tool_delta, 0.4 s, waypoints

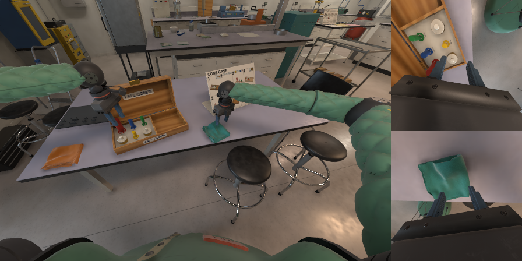R 158 534 589, 2 100 1, 88 -2 48, 55. L -364 408 465, 8 100 -1, -14 0 -99, 48. Base. Head 0 46. Camera 624, 0 72 69, 100 0 0

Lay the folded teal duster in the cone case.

R504509516502500500500 L387538497501497480504 B500500500
